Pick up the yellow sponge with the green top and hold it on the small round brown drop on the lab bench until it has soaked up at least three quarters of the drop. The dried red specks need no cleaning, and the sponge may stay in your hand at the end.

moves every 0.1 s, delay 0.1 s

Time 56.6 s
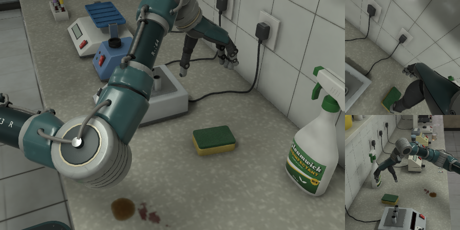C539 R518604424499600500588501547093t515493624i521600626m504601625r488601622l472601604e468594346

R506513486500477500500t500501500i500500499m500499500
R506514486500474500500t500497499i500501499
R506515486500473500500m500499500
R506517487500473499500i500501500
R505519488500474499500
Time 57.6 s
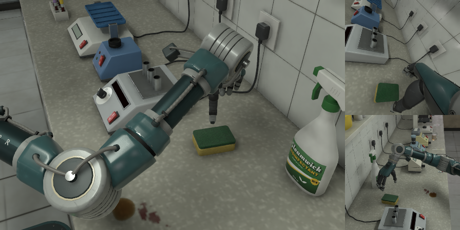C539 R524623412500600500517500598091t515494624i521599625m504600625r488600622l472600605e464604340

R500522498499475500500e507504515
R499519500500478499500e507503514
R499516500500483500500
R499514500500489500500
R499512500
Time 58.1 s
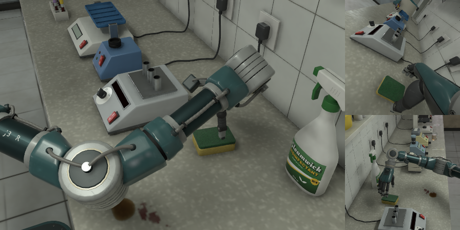C539 R525633411500600500479500598091t515494624i521599625m504600625r488600622l472600605e467607346

R498509501
hold
hold
hold
hold
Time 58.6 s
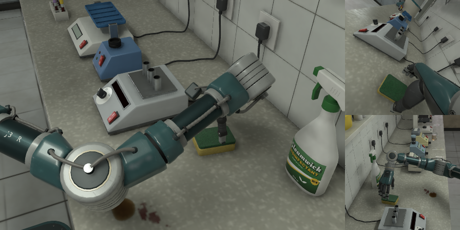C539 R524636411500600501477499597091t515494624i521599625m504600625r488600622l472600605e467609347

hold
R498498501
hold
hold
hold
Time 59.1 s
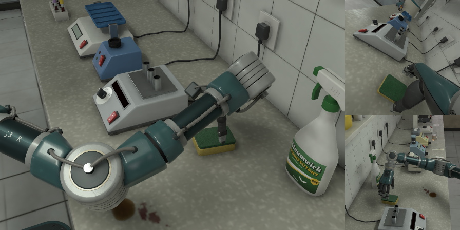C539 R524636411500600500477499597091t515494624i521599625m504600625r488600622l472600605e467608347

R498504501t500504500i500496500m500497500r500497500
R498509501t500505501i500497501m500499500r500496500l500497502
R498516501t500516501i500492501m500496500
R499520502499500499500t500503500i500498500m500499500l500499500
R499521502t500510500i500494500m500496500l500499500
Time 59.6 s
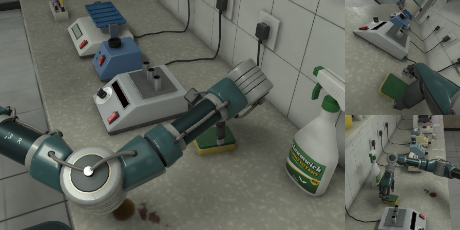C539 R524641411500600500477500597075t515505625i521593626m504597625r488597622l472596606e467610346

R499518502t500493499i500503499m500499500l500501500
R499513501
R499508501t500492499
R498503501
Rt500499500
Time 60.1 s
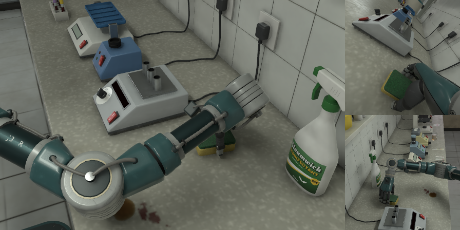C539 R524648412500600500477500597082t515499624i521595625m504595625r488597622l472597606e466613346

hold
hold
Rt500507500i500493500m500494500r500495500l500498501
Rt500512500i500487500m500489500r500489500l501493503
Rt500512500i500487500m500488500r500488500l501491503
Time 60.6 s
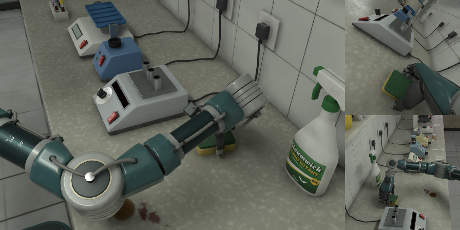C539 R524648412500600500477500597074t515502624i521591625m504592625r488593622l472596607e466614346

Rt500503500i500498500m500499500l500491502
Rt500504500i500498500m500499500r500493500l500492500
Rt500504500l500494500
hold
Rt500504500i500497500r500497500
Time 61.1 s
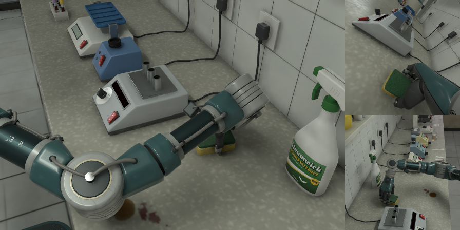C539 R524648412500600500477500597061t515509624i521584625m504585625r487582622l473582609e466614346

Rt500504500m500499500l500499500
Rr500497500
Rt500504500m500499500
R499496500t500505500i500498500l500499500
R499491500m500499500
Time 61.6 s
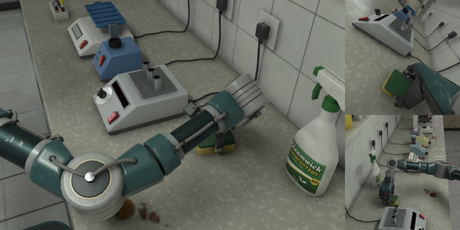C539 R524648412500600500477500597059t516510624i521582625m504584625r487580622l473580609e466614346

R497483500i500497500r500497500
R494474498
R487469491m500499500
R476470480l500499500
R467478470e480491462
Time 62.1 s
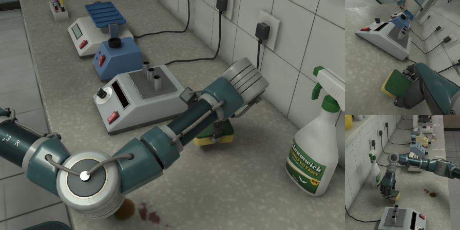C539 R521637409501600500477501597057t516510624i521581625m504583625r487579622l473579609e466611345

R461489465t499505500
R458498464
R457501464
R457501464m500499500r500497499
R457500463i500497500
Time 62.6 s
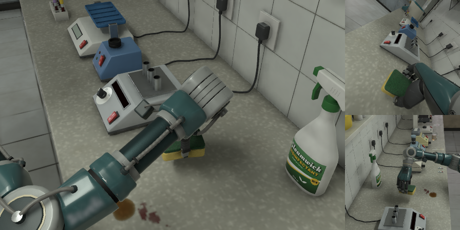C539 R501633391501600500477501597056t515511625i521581625m504583625r487579622l473579609e451607323

R457500463
R457500463l500499500
R459502465
R460504466m500499500
R467510471e455469486
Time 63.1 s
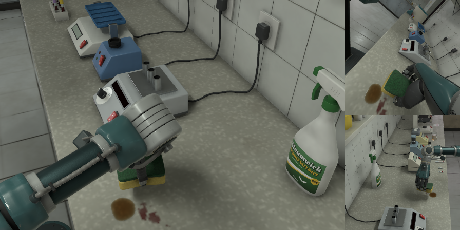C539 R480634372501600500477501597055t515511625i521580625m504582625r487578621l473578609e425592304

R476516479e470481493
R486519489t500505500
R494517495
R498511499
hold
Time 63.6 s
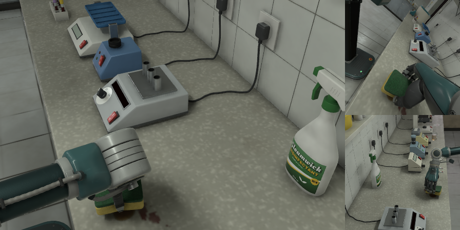C539 R471641364501600500477500597055t516511625i521580625m504581625r487578621l473578609e411582301

hold
hold
R499504501
R499509501
R500511501500500501500
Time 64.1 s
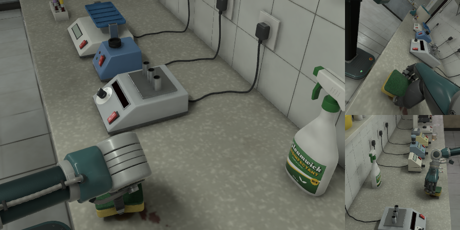C539 R471643364500600500477500597055t516511625i521580625m504581625r487578621l473578609e411582301

R500510501
R500508501
R499506501
R499504501
R499504501
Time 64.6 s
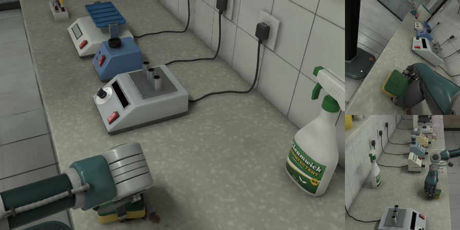C539 R472648364500600500477500597055t516511625i521580625m504581625r487578621l473578609e413583301

R499503501
R499503501
hold
hold
hold
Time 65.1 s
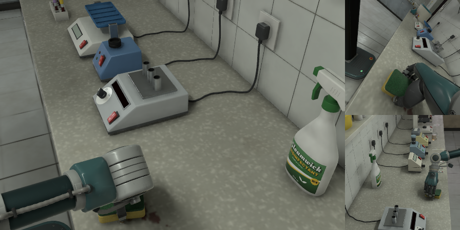C539 R472649365500600500477500597055t516511625i521580625m504581625r487578621l473578609e413583301

hold
hold
hold
hold
hold
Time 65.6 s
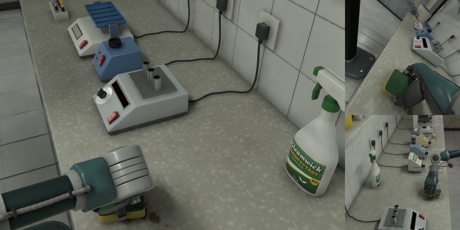C539 R472649365500600500477500597055t516511625i521580625m504581625r487578621l473578609e413583301

hold
hold
hold
hold
hold
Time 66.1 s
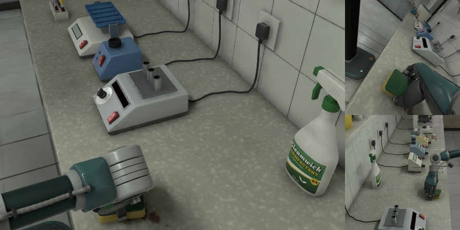C539 R472649365500600500477500597055t516511625i521580625m504581625r487578621l473578609e413583301

R499497500
R498492500
R498483501
R498474501
R499467501
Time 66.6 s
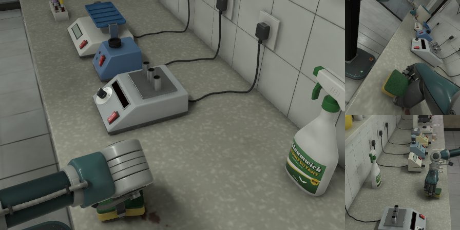C539 R471644364500600500477500597055t516511625i521580625m504581625r487578621l473578609e412583301

R499464500
R499468501
R499474501
R499482501
R499488500
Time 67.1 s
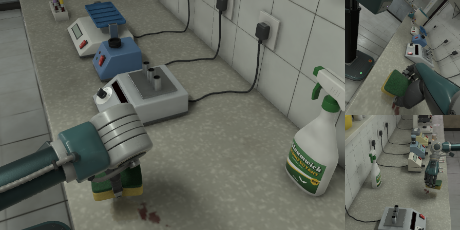C539 R471629365500600500477500597055t516511625i521580625m504581625r487578621l473578609e411583301

hold
R499498501
hold
hold
hold
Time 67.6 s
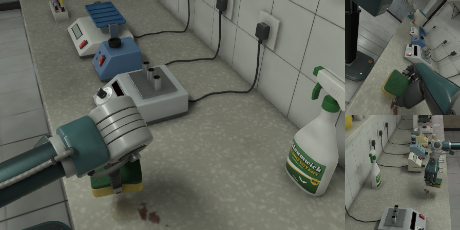C539 R472627364500600500477500597055t516511625i521580625m504581625r487578621l473578609e411583301

hold
hold
hold
hold
hold
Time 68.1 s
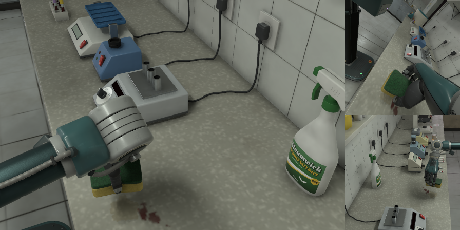C539 R472627364500600500477500597055t516511625i521580625m504581625r487578621l473578609e411583301

hold
hold
hold
hold
hold
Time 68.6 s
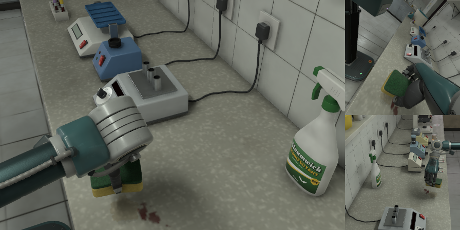C539 R472627364500600500477500597055t516511625i521580625m504581625r487578621l473578609e411583301

hold
hold
hold
hold
hold
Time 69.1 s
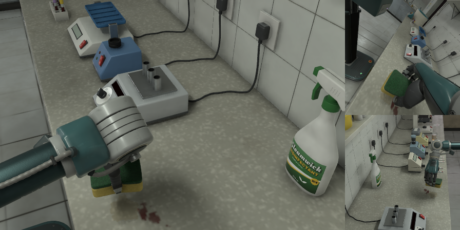C539 R472627364500600500477500597055t516511625i521580625m504581625r487578621l473578609e411583301

done
